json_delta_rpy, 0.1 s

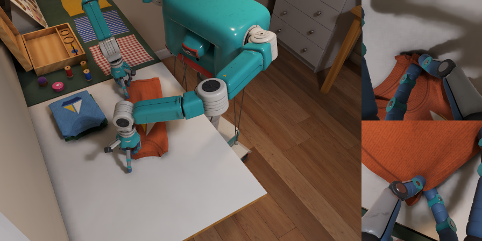R 375 -172 22, -17 12 -98, 80 -56 -20, 0, tips 0 -3 124, 77 0 121, 0 10 126, -82 0 119. L 590 133 24, 1 -2 -100, 77 -64 3, 0, tips 0 4 125, 78 0 121, 0 -9 125, -77 0 121. Base. Camera 915 739 982, -45 -47 -76, -72 69 0

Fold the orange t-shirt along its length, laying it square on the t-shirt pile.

{"right": {"position": {"x": 1.4, "y": -1.0, "z": -0.4}, "rotation": {"roll": -0.2, "pitch": -0.1, "yaw": 0.0}, "grip": 0.07, "thumb": {"thumb_x": 0.0, "thumb_y": -4.3, "thumb_z": 0.7}, "middle": {"middle_x": 0.0, "middle_y": 3.3, "middle_z": 1.2}, "ring": {"ring_x": -2.7, "ring_y": 0.0, "ring_z": -2.1}}, "left": {"position": {"x": 1.3, "y": -0.9, "z": -0.4}, "rotation": {"roll": -0.3, "pitch": -0.2, "yaw": 0.0}, "grip": 0.09, "thumb": {"thumb_x": 0.0, "thumb_y": 4.0, "thumb_z": 0.8}, "index": {"index_x": 1.4, "index_y": 0.0, "index_z": -1.1}, "middle": {"middle_x": 0.0, "middle_y": -2.6, "middle_z": 1.2}, "ring": {"ring_x": -3.9, "ring_y": 0.0, "ring_z": -3.2}}}
